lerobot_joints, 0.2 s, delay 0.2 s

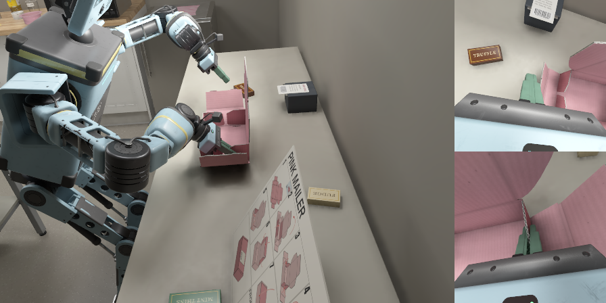R joints 110 46 -99 124 -150 76 -90, 550 -181 874, 72 -1 -70, -1 -100 -1, 2. L joints 125 45 -92 121 61 -82 78, 543 171 976, 58 -1 -82, -2 -100 0, 0. Torso joints 385. Base. Camera 557 -1116 1537, -3 82 -57, 100 -3 -9
{"right_j1.pos": 110.4, "right_j2.pos": 46.2, "right_j3.pos": -99.3, "right_j4.pos": 123.7, "right_j5.pos": -149.6, "right_j6.pos": 76.0, "right_j7.pos": -90.0, "right_grip.pos": 2, "left_j1.pos": 124.7, "left_j2.pos": 44.8, "left_j3.pos": -91.7, "left_j4.pos": 121.4, "left_j5.pos": 60.8, "left_j6.pos": -81.5, "left_j7.pos": 78.1, "left_grip.pos": 0, "t1.pos": 385.3, "forward.pos": 0.0, "left.pos": 0.0, "turn_left.pos": 0.0}

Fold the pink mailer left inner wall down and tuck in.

{"right_j1.pos": 109.3, "right_j2.pos": 45.9, "right_j3.pos": -100.1, "right_j4.pos": 122.6, "right_j5.pos": -150.4, "right_j6.pos": 74.9, "right_j7.pos": -89.7, "right_grip.pos": 3, "left_j1.pos": 120.4, "left_j2.pos": 42.0, "left_j3.pos": -95.1, "left_j4.pos": 120.4, "left_j5.pos": 54.5, "left_j6.pos": -79.2, "left_j7.pos": 81.8, "left_grip.pos": 4, "t1.pos": 385.3, "forward.pos": 0.1, "left.pos": -0.1, "turn_left.pos": 0.0}
